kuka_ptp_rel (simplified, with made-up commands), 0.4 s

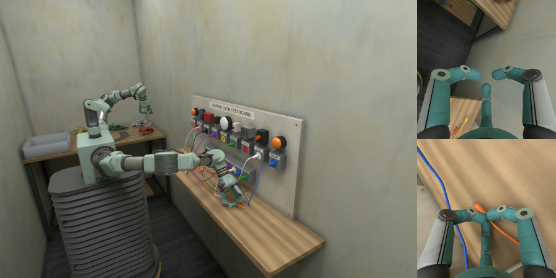R joints 112 58 -125 83 -142 98 75, 543 -585 5, 13 -57 -81, -17 79 -58, 2, tips 0 -8 128, 10 3 132, -8 3 132. L joints 156 57 -127 104 -142 136 39, 438 478 284, 29 51 -81, 40 70 59, 23, tips 0 19 133, 16 -10 132, -17 -10 133. Torso joints 215. Base. Camera -4 -1348 640, 45 84 -31, 88 -48 -4

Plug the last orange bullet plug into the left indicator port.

R: PTP_REL {A1 4.13, A2 -0.08, A3 -0.58, A4 0.18, A5 0.19, A6 3.33, A7 -3.57}
R: GRIP(0.0)
R: SET_thumb({thumb_x 0.0, thumb_y 1.7, thumb_z -1.2})
R: SET_index({index_x -1.3, index_y -0.4, index_z -1.2})
R: SET_middle({middle_x 1.2, middle_y -0.9, middle_z -0.7})
L: PTP_REL {A1 0.20, A2 0.14, A3 -0.07, A4 0.16, A5 -0.04, A6 0.08, A7 -0.05}
L: GRIP(22.8)
